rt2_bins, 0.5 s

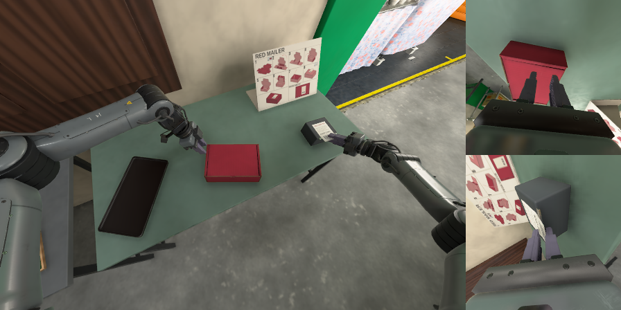R 665 -482 84, 67 60 -44, -44 -15 -88, 14. L 571 130 145, 0 -34 -94, 100 1 0, 28. Base. Head 0 62. Camera 224 0 732, 47 0 -88, 0 -100 0

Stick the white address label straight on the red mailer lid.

0 128 128 128 128 128 128 255 128 128 128 128 128 128 178 128 128 128 128 128
